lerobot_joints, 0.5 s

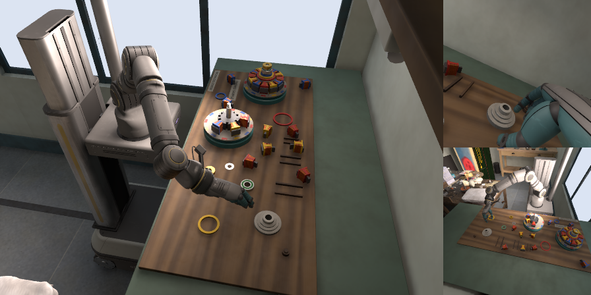R joints 42 35 -17 80 74 53 -71, 498 -360 82, 35 24 -91, 91 -33 26, 26, tips 13 13 104, 13 66 106, 6 37 62. Torso joints 446. Base. Camera 542 -867 765, -13 71 -69, 98 18 0
{"j1.pos": 42.4, "j2.pos": 34.9, "j3.pos": -16.9, "j4.pos": 80.1, "j5.pos": 73.7, "j6.pos": 53.0, "j7.pos": -71.1, "grip.pos": 32, "thumb_x.pos": 12.9, "thumb_y.pos": 12.8, "thumb_z.pos": 104.4, "index_x.pos": 12.8, "index_y.pos": 65.7, "index_z.pos": 105.7, "middle_x.pos": 5.6, "middle_y.pos": 36.6, "middle_z.pos": 61.8, "t1.pos": 445.6, "forward.pos": 0.0, "left.pos": 0.0, "turn_left.pos": 0.0}

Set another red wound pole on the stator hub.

{"j1.pos": 42.9, "j2.pos": 35.7, "j3.pos": -16.9, "j4.pos": 79.2, "j5.pos": 73.8, "j6.pos": 53.5, "j7.pos": -70.9, "grip.pos": 32, "thumb_x.pos": 12.8, "thumb_y.pos": 13.0, "thumb_z.pos": 104.4, "index_x.pos": 12.9, "index_y.pos": 66.7, "index_z.pos": 105.7, "middle_x.pos": 5.7, "middle_y.pos": 36.6, "middle_z.pos": 61.9, "t1.pos": 445.6, "forward.pos": 0.0, "left.pos": 135.4, "turn_left.pos": 0.0}
